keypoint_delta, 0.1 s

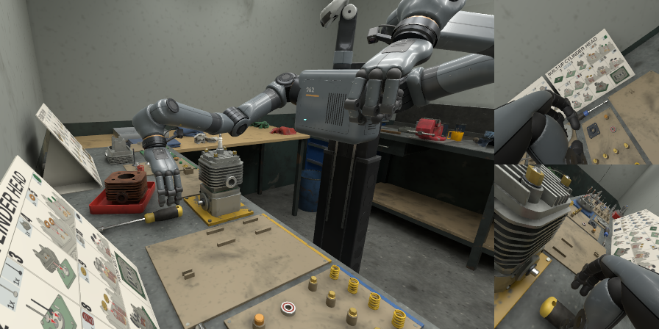R -205 314 698, 0 100 1, 54 1 -84, 47, tips 17 15 123, 26 79 125, 6 79 125, -15 79 121. L 203 61 440, 0 100 0, 77 0 64, 6, tips 17 -30 108, 25 -62 109, 6 -44 75, -13 -40 66. Base. Camera 379, 1 29 96, 100 -4 0

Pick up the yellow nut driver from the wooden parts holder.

R498506501498500504502500496t500500500i500500500m500500500r500500500 L500500500497500497504500503t500500500i500501500m500501500r500500499 B500500500
